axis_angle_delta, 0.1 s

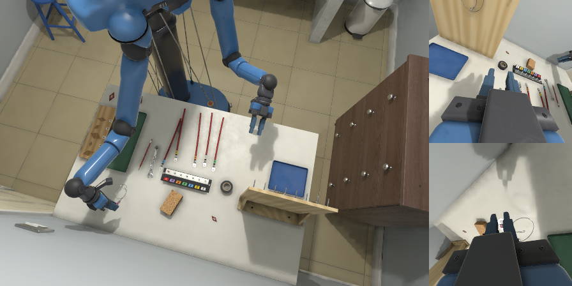R 389 -720 918, 41 7 -91, -90 -15 -41, 15. L 592 -41 1015, 48 -79 -38, -78 -59 24, 28. Base. Camera 749 -440 2101, -21 20 -96, 68 73 0

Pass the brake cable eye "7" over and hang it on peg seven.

right position: 1.9 2.9 1.6; rotation: 0.02 -0.74 0.67 9.4; gripper: 0.9
left position: -0.1 -1.2 0.5; rotation: 0.02 0.49 -0.87 4.0
base: 0.0 0.0 0.0
